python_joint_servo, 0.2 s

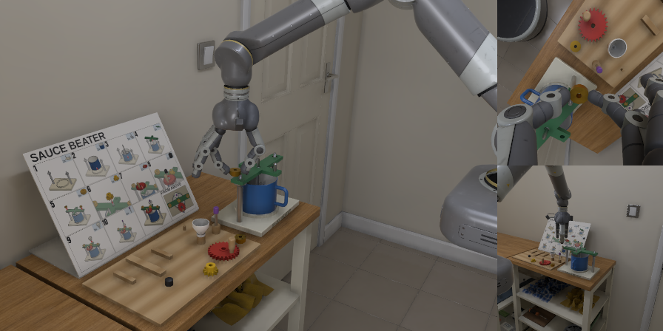R joints 3 41 24 84 -37 69 -34, 668 143 194, 0 0 -100, 77 64 0, 25, tips 0 -27 175, 30 95 177, 0 21 178, -30 95 176. Torso joints 847. Camera -42 1059 669, 54 -75 -38, -80 -60 3
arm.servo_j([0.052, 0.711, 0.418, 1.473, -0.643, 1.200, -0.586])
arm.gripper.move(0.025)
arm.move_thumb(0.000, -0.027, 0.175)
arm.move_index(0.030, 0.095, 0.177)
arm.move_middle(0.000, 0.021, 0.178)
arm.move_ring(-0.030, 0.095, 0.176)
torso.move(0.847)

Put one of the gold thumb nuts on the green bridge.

arm.servo_j([0.108, 0.711, 0.432, 1.463, -0.657, 1.217, -0.740])
arm.gripper.move(0.010)
arm.move_thumb(0.000, -0.017, 0.173)
arm.move_index(0.030, 0.094, 0.177)
arm.move_middle(0.000, 0.007, 0.173)
